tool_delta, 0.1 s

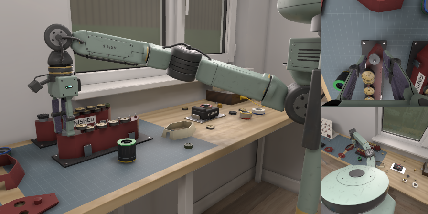R -268 236 718, 0 100 0, -68 0 74, 41. Base. Camera 1113, 0 24 97, 100 0 0

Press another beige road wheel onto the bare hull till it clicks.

R497501478500500500505 B500500500
